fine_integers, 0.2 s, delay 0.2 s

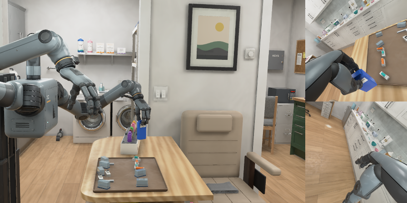R 349 -453 1260, 0 1 -100, 83 -56 0, 96, tips 17 -13 122, 29 106 123, 6 107 125, -18 107 121. L 555 299 1069, 1 -4 -100, -58 81 -4, 18, tips 16 -28 123, 25 -63 125, 6 -63 125, -13 -41 58. Base. Camera 520 -1507 1424, 5 99 -13, 100 -5 3
34903,-45302,126041,-27633,-14781,-80,9600,1685,-1272,12193,2906,10598,12349,560,10701,12461,-1797,10680,12108,55524,29925,106858,9611,-29891,641,1811,1603,-2836,12307,2495,-6296,12462,560,-6298,12473,-1333,-4070,5827,0,0,0

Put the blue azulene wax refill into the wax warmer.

34884,-45315,126044,-27643,-14784,-78,9600,1682,-1267,12194,2905,10594,12350,560,10698,12462,-1797,10676,12109,53486,41335,109911,14531,-27944,580,354,1929,-5315,11442,2398,-4930,11984,560,-4992,11866,-1330,-4153,5722,-16,1,-2
